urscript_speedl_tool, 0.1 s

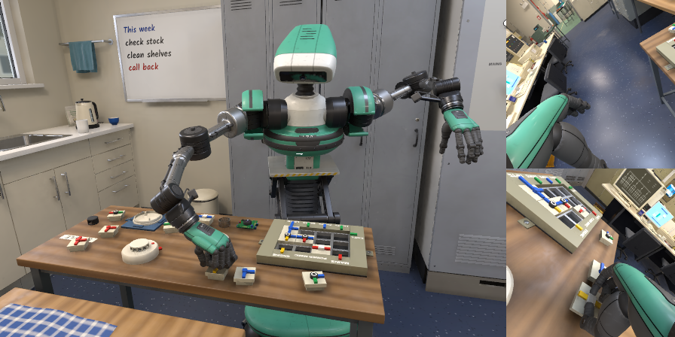R -105 469 719, 3 100 -1, 97 -3 -24, 4, tips 18 33 106, 18 59 108, 7 44 70, -10 41 62, -21 40 56. L 597 252 960, 1 100 0, 1 0 100, 96, tips 15 12 123, 21 -106 124, 4 -106 125, -13 -107 122, -28 -104 102. Base. Camera 1287, -1 28 96, 100 3 0

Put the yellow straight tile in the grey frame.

speedl(in_tool([0.005, 0.009, -0.105, 0.00, 0.00, 0.00]), a=5) # right
rq_move(255) # right
set_thumb([0.000, 0.000, 0.000]) # right
set_index([0.000, 0.000, 0.000]) # right
set_middle([0.000, 0.000, -0.013]) # right
set_ring([0.000, 0.000, -0.011]) # right
set_little([0.000, 0.000, 0.000]) # right
speedl(in_tool([0.000, 0.000, 0.000, 0.00, 0.00, 0.00]), a=5) # left
rq_move(0) # left
set_thumb([0.000, 0.000, 0.000]) # left
set_index([0.000, 0.000, 0.000]) # left
set_middle([0.000, 0.000, 0.000]) # left
set_ring([0.000, 0.000, 0.000]) # left
set_little([0.000, 0.000, 0.000]) # left
set_base([0.000, 0.000, 0.00])
